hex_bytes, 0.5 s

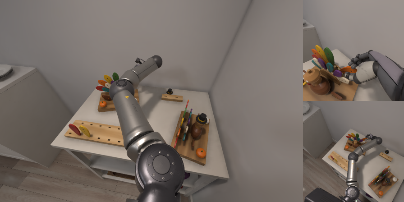R -124 423 652, -67 72 -19, -22 5 97, 18, tips 13 24 104, 20 54 105, 6 55 105, -8 34 56. Base. Head -78 45. Camera 1454, 0 71 71, 100 0 0

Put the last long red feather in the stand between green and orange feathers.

A436408FEACB6A24A1C6A800800800800800800800800800800800800800800800800800
